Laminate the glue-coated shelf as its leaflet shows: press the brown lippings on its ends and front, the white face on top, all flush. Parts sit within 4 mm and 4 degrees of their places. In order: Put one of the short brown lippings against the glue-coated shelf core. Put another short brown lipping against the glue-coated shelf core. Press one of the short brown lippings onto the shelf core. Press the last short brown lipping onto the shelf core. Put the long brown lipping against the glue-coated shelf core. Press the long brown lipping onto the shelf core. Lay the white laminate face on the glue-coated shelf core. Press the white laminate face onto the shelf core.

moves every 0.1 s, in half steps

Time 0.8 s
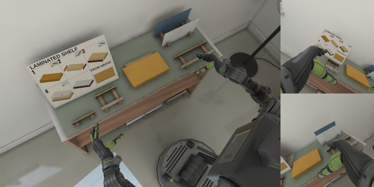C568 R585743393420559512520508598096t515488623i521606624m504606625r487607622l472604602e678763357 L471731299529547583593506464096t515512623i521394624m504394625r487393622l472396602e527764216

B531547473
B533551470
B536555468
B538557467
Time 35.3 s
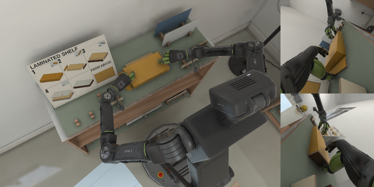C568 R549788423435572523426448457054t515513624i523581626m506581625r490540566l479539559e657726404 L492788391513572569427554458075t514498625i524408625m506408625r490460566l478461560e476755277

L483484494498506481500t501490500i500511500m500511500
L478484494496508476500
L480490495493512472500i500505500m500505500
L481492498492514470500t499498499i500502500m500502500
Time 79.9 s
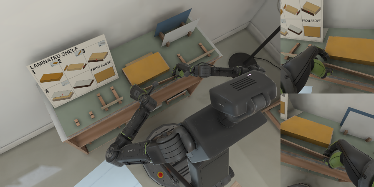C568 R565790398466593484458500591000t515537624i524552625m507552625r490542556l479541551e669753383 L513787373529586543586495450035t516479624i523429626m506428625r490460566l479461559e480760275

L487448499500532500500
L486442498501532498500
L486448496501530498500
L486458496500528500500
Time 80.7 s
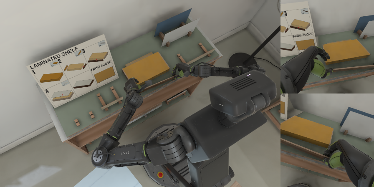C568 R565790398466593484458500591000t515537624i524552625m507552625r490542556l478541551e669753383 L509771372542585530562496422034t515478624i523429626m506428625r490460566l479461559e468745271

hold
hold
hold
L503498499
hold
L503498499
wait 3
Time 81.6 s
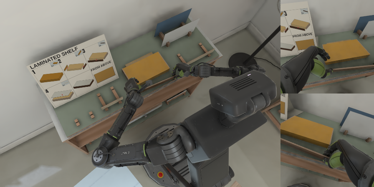C568 R565790398466593484458500591000t515537624i524552625m507552625r490542556l478541551e669753383 L509771372542585530562496422034t515478624i523429626m506428625r490460566l479461559e468745271

R497498505 L497496497503510508500
R495496515502498501500 L491492496507520514500
R494494522502494501500 L486490496509526519500
R497494525502492501500 L485488495510528522500
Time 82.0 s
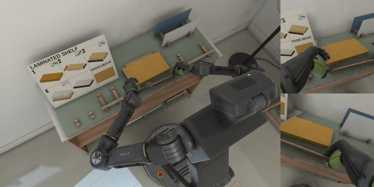C568 R564790401466593484456500590000t515537624i524552625m507552625r490542556l478541551e668752385 L507770372538588528552505415034t515478624i523429626m506428625r490460566l479461559e467742269

R505496527501494503500 L486488496509528524500
R511498529503494503500 L486488496511528525500
R512500527503494503500 L485490495511528523500
R508502526 L485490495510528522500
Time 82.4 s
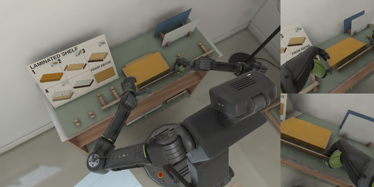C568 R565790408466592483452498587000t515537624i524552625m507552625r490542556l478541551e670748386 L503768371528592528531519407034t515478624i523429626m506428625r490460566l479461559e465736265

R502502521500498500500 L485488495510528522500
R499502517 L485488495511528523500
L485490495511528525500
L487490494509528524500
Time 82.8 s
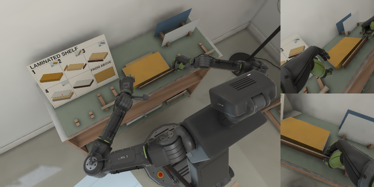C568 R565791411466592483451498587000t515537624i524552625m507552625r490542556l478541551e670748387 L499767370517594531507530405034t515478624i523429626m506428625r490460566l479461559e463730262

L487490494510528522500
L485490495510528522500
L485490495511528525500
L485490495511530525500
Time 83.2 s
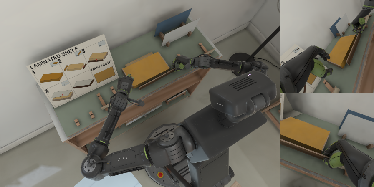C568 R565791411466592483451498587000t515537624i524552625m507552625r490542556l478541551e670748387 L496765370508593535481536409034t515478624i523429626m506428625r490460566l479461559e462725259

L485490493509530524500
L485490493509528524500
L487490494511528523500
L485492495511528523500
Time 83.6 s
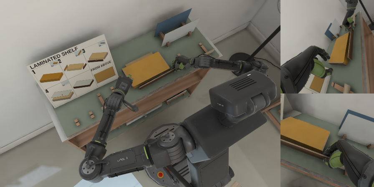C568 R565791411466592483451498587000t515537624i524552625m507552625r490542556l478541551e670748387 L492763369500592540459537416034t515478624i523429626m506428625r490460566l479461559e461720257

L485492495511530525500
Rt503519493m499493497r500501500l500501500 L485492493509530524500
L485490493509528524500
L487490494509528524500
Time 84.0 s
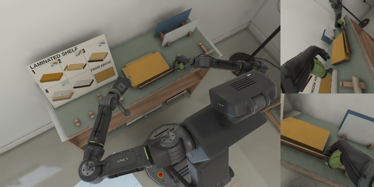C568 R565791411466592483451498587000t515537624i524552625m507552625r490543556l478542551e670748387 L488762368494588548436533430034t515478624i523429626m506428625r490460566l479461559e461719256

L489492495508526521500
L491494496508520517500
L495496497505512509500
hold
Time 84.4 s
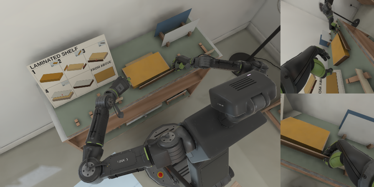C568 R565791411466592483451498587000t515537624i524552625m507552625r490543556l478542551e670748387 L485760368491584554421527444034t515478624i523429626m506428625r490460566l479461559e461719256

hold
hold
R498500504503502503500
R496502509505502504500
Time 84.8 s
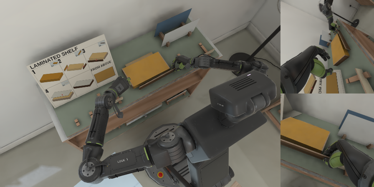C568 R565791411466592483451498587000t515537624i524552625m507552625r490543556l478542551e670748386 L485760368491584554421527445034t515478624i523429626m506428625r490460566l479461559e461719256

R495502511505502503500
R496504509504504502500
R497504505
Rt501517493i496488495m499492496
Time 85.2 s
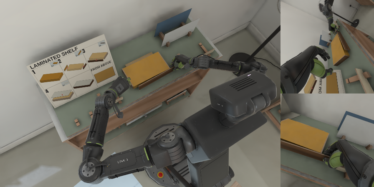C568 R564791413463592487453494588000t516538624i524553626m507552625r490543556l478542551e669749386 L485760368491584554421527445034t515478624i523429626m506428625r490460566l479461559e461719256

hold
hold
R504502495
R506502492
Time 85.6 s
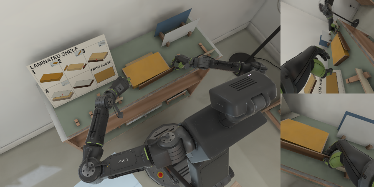C568 R564791413463592487453494588000t516538623i522553626m507552626r490543556l478542551e669749386 L485760368491584554421527445034t515478624i523429626m506428625r490460566l479461559e461719256

R507500490
R506498492
R504494495
R503492499
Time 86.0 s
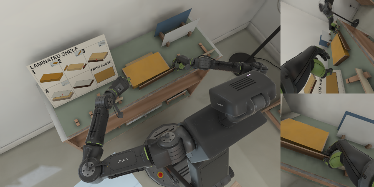C568 R565791412464592487453494588000t515538623i522552625m507552626r490543556l478542551e670749385 L485760368491584554421527445034t515478624i523429626m506428625r490460566l479461559e461719256

R500492500
R500494500
hold
hold
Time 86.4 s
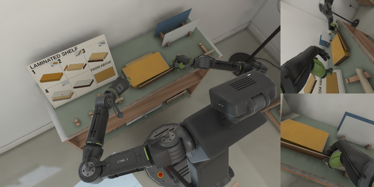C568 R564790412463592487453494588000t515538623i522552625m507552626r490543556l478542551e670749386 L485760368491584554421527445034t515478624i523429626m506428625r490460566l479461559e461719256

R499498502506502505500
R498500504513504510500
R498500504510504511500e508508488
R499498502507504508500
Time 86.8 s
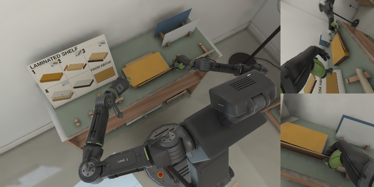C568 R564790413458590494456485589000t515538623i522552625m507552626r490543556l478542551e671750384 L485760368491584554421527445034t515478624i523429626m506428625r490460566l479461559e461719256

Ri499490496
hold
hold
R502500501
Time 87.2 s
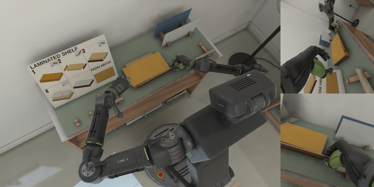C568 R563790414457590495457484589000t515538623i523552626m507553626r490543556l478542551e671751383 L485760368491584554421527445034t515478624i523429626m506428625r490460566l479461559e461719256

R500502500
R501504498t501517494m498491495
R501504498
hold
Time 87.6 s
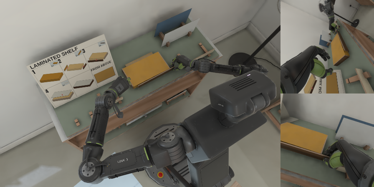C568 R563791414457590495457484589000t515538623i523552625m506552625r490543556l478542551e671751383 L485760368491584554421527445034t515478624i523429626m506428625r490460566l479461559e461719256

R503500499
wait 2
Rt501509497i499495498m500495498
Rt500499500i500499500m500499500
Rt500498500i500502500m500502500
Rt500496500i500504500m500504500
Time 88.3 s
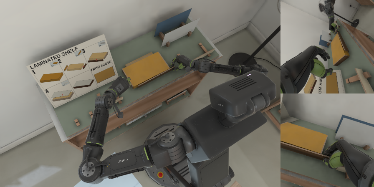C568 R563791414457590495457484589003t515535624i524553626m506553626r490543556l478542551e671751383 L485760368491584554421527445034t515478624i523429626m506428625r490460566l479461559e461719256

Rt500490500i500515500m500513499r500499502l500499501
Rt500477500i500520500m500524499r500500504l501497503
Ri500522500m500522500r500499504l500499504
Rt500487500i500516499m500516500r500498507l501498504
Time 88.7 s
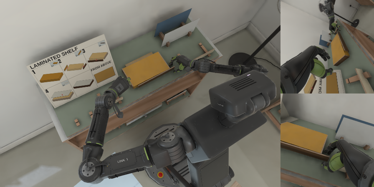C568 R563791414457590495457484589034t515521624i524569626m506571625r490542559l478540553e671751383 L485760368491584554421527445034t515478624i523429626m506428625r490460566l479461559e461719256

Rl500499505
Ri500504500r500499504
Rr500500502l500500503
hold
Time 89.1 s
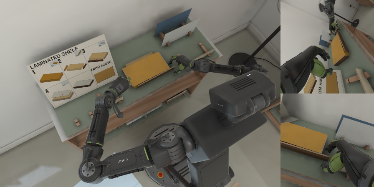C568 R563791414457590495457484589054t515513624i524582625m506582625r490540565l478539558e671751383 L485760368491584554421527445034t515478624i523429626m506428625r490460566l479461559e461719256

R507492503499498497500
R516482509493496492500
R517478521491494487500
R512484532489494486500
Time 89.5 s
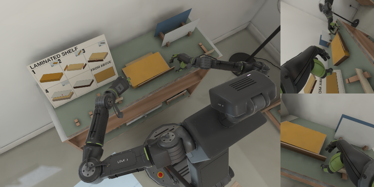C568 R566788416462592491454490588054t515513624i524582626m506582625r490540566l478539559e672747386 L485760368491584554421527445034t515478624i523429626m506428625r490460566l479461559e461719256

R504494535489494486500
R496502533492494490500
R494506523
R494508513498500499500
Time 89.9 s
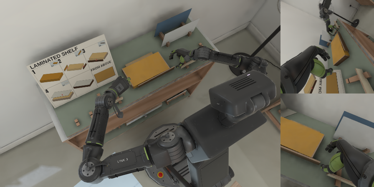C568 R565789423470594483450499587054t515513624i524582626m506582625r490540566l478539559e668744391 L485760368491584554421527445034t515478624i523429626m506428625r490460566l479461559e461719256

R495506502507500503500
R491500491519500511500
R490494484530500516500
R491490481533502520500
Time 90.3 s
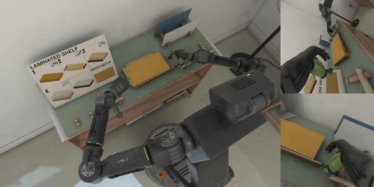C568 R563789422464593495450485586054t515513624i524582626m506582625r490540566l478539559e669748388 L485760368491584554421527445034t515478624i523429626m506428625r490460566l479461559e461719256

R491488481533502520500
R490490482533500520500e509534460
R490490482533500520500
R491492482533500520500
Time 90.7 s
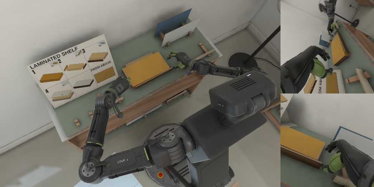C568 R560787419450585517455458579054t515513624i524582626m506582625r490540566l478539559e671755379 L485760368491584554421527445034t515478624i523429626m506428625r490460566l479461559e461719256

R492494483525502514500
R491496487513502506500
R491496491
R494498495
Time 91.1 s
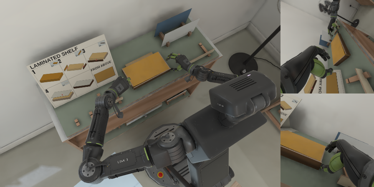C568 R558786417445579526458447574054t515513624i524582626m506582625r490540566l478539559e670761372 L485760368491584554421527445034t515478624i523429626m506428625r490460566l479461559e461719256

hold
hold
R507498499
R516496499
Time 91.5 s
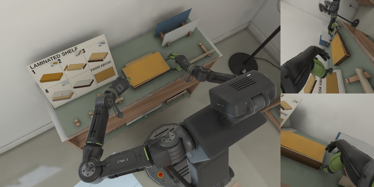C568 R558786416445579526458447574054t515513624i524582626m506582625r490540566l478539559e670762372 L485760368491584554421527445034t515478624i523429626m506428625r490460566l479461559e461719256

R519496491
R516494479
R492498465
R453508454e456536486
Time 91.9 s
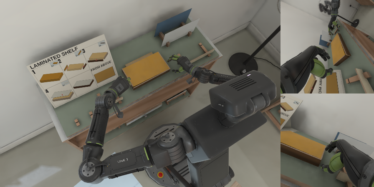C568 R560785414445579526458447574054t515513624i524582626m506582625r490540566l478539559e672762369 L485760368491584554421527445034t515478624i523429626m506428625r490460566l479461559e461719256

R423512447e427550486
R413506449
R413502449
R416498448
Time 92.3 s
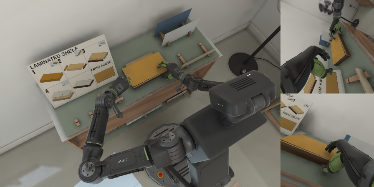C568 R541788401445579526458447574054t515513624i524582626m506582625r490540566l478539559e655773365 L485760368491584554421527445034t515478624i523429626m506428625r490460566l479461559e461719256

R432496457
R457498478e453512496
R481498493e478502505 L504496500
R494498499e491500505
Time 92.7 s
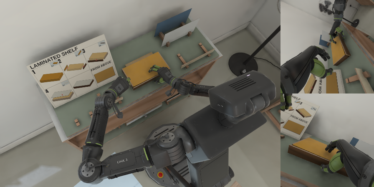C568 R530787396445579527458446573054t515513624i524582626m506582625r490540566l478539559e643777363 L485760368491584554421527445034t515478624i523429626m506428625r490460566l479461559e461719256

Re496500500
R502498501
hold
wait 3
R504498500
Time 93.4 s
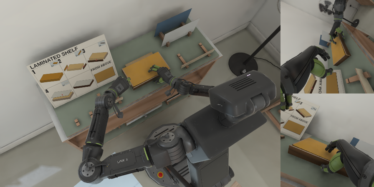C568 R530787396445579527458447573054t515513624i524582626m506582625r490540566l478539559e643777363 L485760368491584554421527445034t515478624i523429626m506428625r490460566l479461559e461719256

hold
hold
hold
R499498506500498500500
R495498511
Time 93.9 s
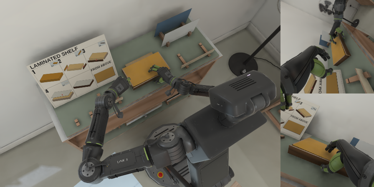C568 R530788396445579526458447573054t515513624i524582626m506582625r490540566l478539559e643776364 L485760368491584554421527445034t515478624i523429626m506428625r490460566l479461559e461719256

R493496515
R493496515
R492498516
R492498518
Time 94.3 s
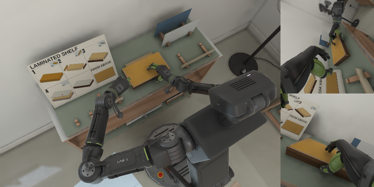C568 R528787399445579526457447573058t515509624i524582626m506582625r490540566l478539559e641776366 L485760368491584554421527445034t515478624i523429626m506428625r490460566l479461559e461719256

R493498515
R497500512t500508501
R498502510t500511501
Rt500513501
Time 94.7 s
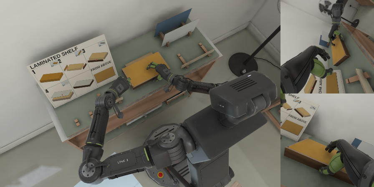C568 R527787401445580525457447573064t516503624i524582626m506582625r490540566l478539559e640775367 L486760367491584554421527445034t515478624i523429626m506428625r490460566l479461559e461719256

Rt499516500
Rt499518500
R498500508t499519500
Rt500520499
Rt500521499
Rt500522499
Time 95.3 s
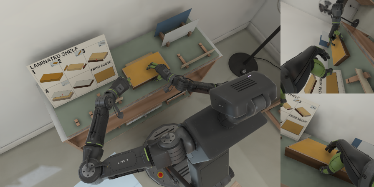C568 R527787400445580525457448573061t515506624i524582626m506582625r490540566l478539559e640775367 L486760367491583554421527445034t515478624i523429626m506428625r490460566l479461559e461719256

Rt500523498
Rt500524498
Rt500525498
Rt500517499i500498500m501498500
R504498500t500507500i500491500m501491500
R515496483t501511500i500496500m500497500
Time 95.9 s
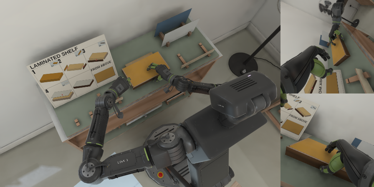C568 R528787400445580525457447573056t515508624i524579626m507579625r490540566l478539559e641776366 L486760367491584554421527445034t515478624i523429626m506428625r490460566l479461559e461719256

R520476472t500508500r500500499l501500499
R521450470t500510499i500497499m500497499r500500498
R524426491500500496500t500508499i500495499m500495499l500500498e500488529
R528412520501502489500t500500501i500499500m500499500r500500501l500500501e489474557
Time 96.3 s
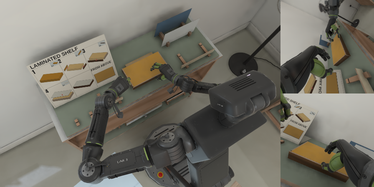C568 R532778395446580526457447573039t515520624i524574625m506574624r490540564l479539558e643775366 L485760368491584554421527445034t515478624i523429626m506428625r490460566l479461559e461719256

R536422550500504480500t500502501i500496501m500496501e490464570
R543442573500506476500t500503501e493456572
R548452586500508471500t500503499i500499500m500498500e500450572
R549454589501508470500t501520495i499491497m500491497r500500499l500500499e499444568
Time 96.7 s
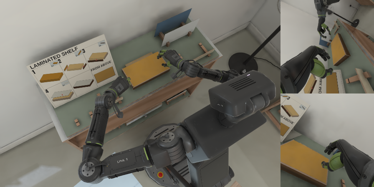C568 R542764412465589529451456576033t515523624i524571626m506571625r490540566l479539559e642766382 L485760368491584554421527445034t515478624i523429626m506428625r490460566l479461559e461719256

R549456589501508470500t500501500i500499500m500499500r500500501l500500501
R548456586500508471500
R548456586500508471500t499492502r500500501l500500501
R549456589501506470500
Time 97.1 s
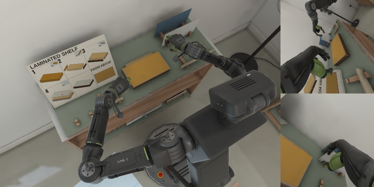C568 R553755432487594530447467579030t515524624i524569626m506570625r490540566l479539560e641754394 L485760368491584554421527445034t515478624i523429626m506428625r490460566l479461559e461719256

R549458589501506470500
R549458589502508472500
R548458588502508472500
R548458586501508470500
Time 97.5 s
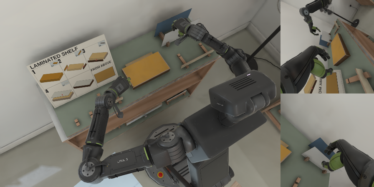C568 R563747449507595531446478581030t515524624i524569626m506570625r490540566l479539560e640743402 L485760368491584554421527445034t515478624i523429626m506428625r490460566l479461559e461719256

R547466585501508470500
R546480583502508468500
R538508566503508470500
R528536544503508475500
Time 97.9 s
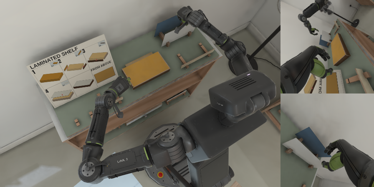C568 R574745468533590530448491585030t515524624i524569626m506570625r490540566l479539560e636733406 L485760368491584554421527445034t515478624i523429626m506428625r490460566l479461559e461719256

R516544523502504481500
R507536508501502489500
R502522501
hold
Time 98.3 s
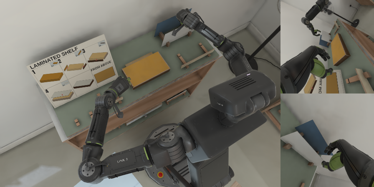C568 R575752470540587529449495586030t515524624i524569626m506570625r490540566l479539560e635735406 L485760368491584554421527445034t515478624i523429626m506428625r490460566l479461559e461719256

hold
hold
R504514500503502499500t500506500i500494500m500495500e504500500
R505532503
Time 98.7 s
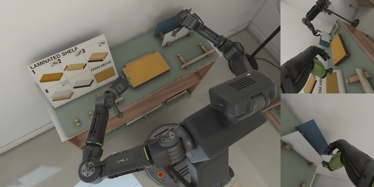C568 R576753470540587530449494586028t515525624i524568626m506569625r490540566l479539560e636735406 L485760368491584554421527445034t515478624i523429626m506428625r490460566l479461559e461719256

R506538505i500493500m500495500
R504536506t500505500i500493500m500495500
R503532503t500504500i500494500m500495500
R502526501t500504500i500493500m500495500
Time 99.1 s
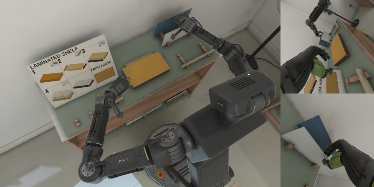C568 R576762471541586530450494586012t515533625i524558626m506561625r490540566l479539560e637738405 L485760368491584554421527445034t515478624i523429626m506428625r490460566l479461559e461719256

R503514499t500505500i500493500m500495500
R503502499500502500500t500505500i500493499m500495500
Rt500505500m500495500
R501498498t500505500i500498499m500495500
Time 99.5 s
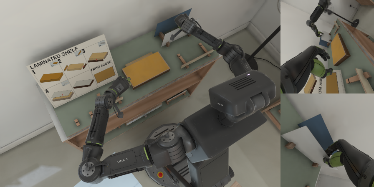C568 R576763471541586530450494587001t515538625i524553626m506555626r490540566l479539560e636739404 L485760368491584554421527445034t515478624i523429626m506428625r490460566l479461559e461719256

Rt500505500m500495500
Rt500502499i499497499m500499499
Rt501508497i498494498m500497498r500500498l500500498
Rt501514494i497490497m499493496r500500497l501500497
Rt502517493i497489496m499492496
